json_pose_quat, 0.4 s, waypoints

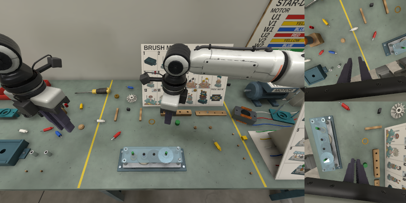R 439 -62 103, 1 0 -100, 97 -26 1, 7. L 379 288 152, 0 0 -100, -25 -97 0, 22. Base. Head 0 48. Camera 149 0 532, 67 0 -74, 0 -100 0
{"right": {"position": [0.439, -0.062, 0.103], "rotation": [0.003, 0.794, 0.608, 0.001], "gripper": 0.007}, "left": {"position": [0.379, 0.288, 0.152], "rotation": [0.000, -0.992, 0.128, 0.002], "gripper": 0.022}, "base": [0.000, 0.000, 0.000], "head": [0.000, 0.839]}

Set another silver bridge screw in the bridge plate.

{"right": {"position": [0.376, 0.042, 0.105], "rotation": [0.003, 0.790, 0.613, 0.000], "gripper": 0.000}, "left": {"position": [0.378, 0.288, 0.150], "rotation": [0.001, -0.992, 0.128, 0.002]}}
